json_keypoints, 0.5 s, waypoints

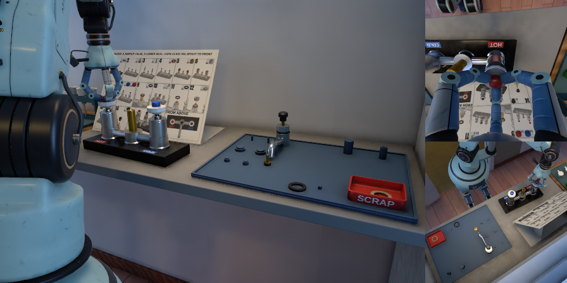R 361 282 141, 0 0 -100, 52 85 0, 19, tips 0 -19 133, 15 8 133, -15 9 133. Base. Camera -257 -404 308, 83 46 -32, 48 -88 -2
{"arm": {"points": [361.0, 282.0, 260.6, 350.3, 265.3, 140.6, 370.8, 298.9, 140.5], "thumb": [0.0, -18.7, 133.1], "index": [14.6, 8.4, 133.2], "middle": [-15.1, 8.8, 132.9]}, "base": [0.0, 0.0, 0.000]}

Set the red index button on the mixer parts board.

{"arm": {"points": [360.9, 281.8, 270.6, 354.8, 272.9, 150.6, 366.3, 291.2, 150.6], "thumb": [0.0, -7.7, 125.7], "index": [-0.1, -0.5, 121.4], "middle": [-1.0, 0.6, 121.5]}, "base": [-0.4, 0.1, 0.000]}
